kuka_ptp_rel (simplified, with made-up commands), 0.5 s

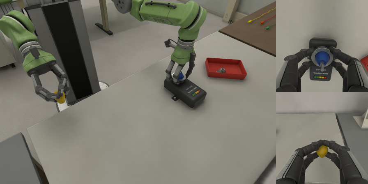R joints -6 -43 63 90 23 -66 103, 556 -130 941, 79 16 -59, 19 -98 -1, 0, tips 20 -2 144, 18 7 146, -18 14 146, -18 -14 146. L joints 14 20 42 39 44 -125 -49, 594 327 850, 1 -1 -100, -21 98 -1, 35, tips 23 24 145, 18 -27 145, -18 -26 145, -18 29 145. Torso joints 704. Base. Camera 1012 -98 1354, -61 33 -72, 49 87 -1

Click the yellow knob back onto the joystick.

R: PTP_REL {A1 0.06, A2 -0.11, A3 0.00, A4 0.12, A5 0.06, A6 0.02, A7 -0.07}
L: PTP_REL {A1 0.08, A2 0.12, A3 0.01, A4 -0.17, A5 0.14, A6 -0.20, A7 -0.22}
L: GRIP(24.2)
L: SET_thumb({thumb_x 5.8, thumb_y 26.8, thumb_z 11.5})
L: SET_index({index_x -2.0, index_y -45.1, index_z 24.4})
L: SET_middle({middle_x -2.0, middle_y -43.2, middle_z 22.0})
L: SET_ring({ring_x -2.0, ring_y 45.4, ring_z 25.0})
